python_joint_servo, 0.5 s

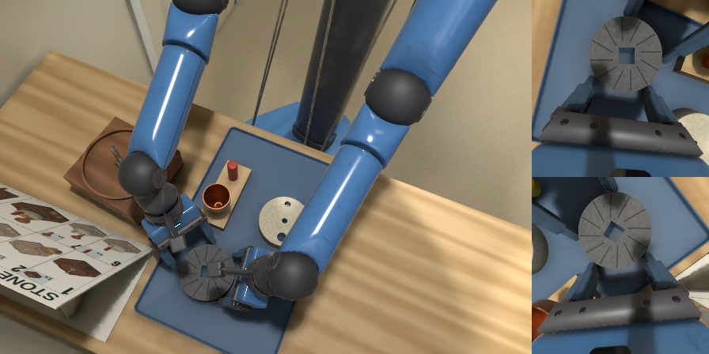R joints -18 35 41 23 -62 118, 616 42 32, 13 40 -91, 95 -31 0, 79. L joints 2 26 55 25 -75 102, 614 146 32, 15 -40 -90, -94 -34 0, 81. Torso joints 792. Base. Camera 703 234 805, -36 -19 -91, -56 82 5
right.servo_j([-0.318, 0.605, 0.714, 0.400, -1.089, 2.054])
right.gripper.move(0.079)
left.servo_j([0.040, 0.459, 0.963, 0.435, -1.305, 1.788])
left.gripper.move(0.081)
torso.move(0.792)
base.move(0.000, 0.000, 0.000)

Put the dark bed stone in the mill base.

right.servo_j([-0.328, 0.620, 0.681, 0.444, -1.070, 2.016])
right.gripper.move(0.074)
left.servo_j([0.025, 0.466, 0.947, 0.467, -1.304, 1.771])
left.gripper.move(0.073)
